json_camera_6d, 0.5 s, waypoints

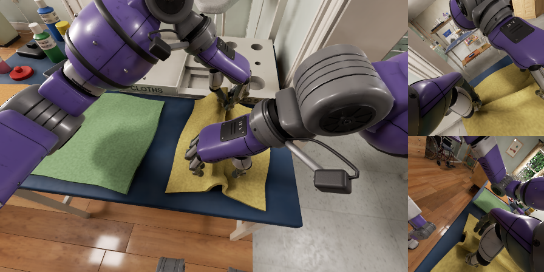R 27 67 341, 0 56 83, -99 -10 7, 52, tips 15 13 125, 21 80 125, 4 80 125, -13 81 122. L 49 -73 405, 0 56 83, -99 -11 7, 0, tips 15 -47 121, 21 -52 125, 3 -56 124, -12 -49 122. Base. Head 8 56. Camera 353, 0 -56 -83
{"right": {"position": [0.027, 0.067, 0.341], "rotation": [-0.123, 0.822, -0.556, -0.992, -0.101, 0.071], "gripper": 0.052, "thumb": [0.015, 0.013, 0.125], "index": [0.021, 0.080, 0.125], "middle": [0.004, 0.080, 0.125], "ring": [-0.013, 0.081, 0.122]}, "left": {"position": [0.049, -0.073, 0.405], "rotation": [-0.129, 0.824, -0.551, -0.992, -0.108, 0.072], "gripper": 0.000, "thumb": [0.015, -0.047, 0.121], "index": [0.021, -0.052, 0.125], "middle": [0.003, -0.056, 0.124], "ring": [-0.012, -0.049, 0.122]}, "base": [0.000, 0.000, 0.000], "head": [0.138, 0.978]}

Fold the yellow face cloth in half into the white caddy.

{"right": {"position": [0.027, 0.072, 0.348], "rotation": [-0.133, 0.821, -0.555, -0.991, -0.108, 0.077], "gripper": 0.052, "thumb": [0.015, 0.013, 0.125], "index": [0.021, 0.080, 0.125], "middle": [0.004, 0.080, 0.125], "ring": [-0.013, 0.080, 0.122]}, "left": {"position": [0.049, -0.073, 0.405], "rotation": [-0.128, 0.824, -0.552, -0.992, -0.104, 0.074], "gripper": 0.000, "thumb": [0.019, -0.071, 0.108], "index": [0.020, -0.032, 0.115], "middle": [0.005, -0.047, 0.121], "ring": [-0.012, -0.050, 0.122]}, "base": [0.000, 0.000, 0.000], "head": [0.138, 0.975]}
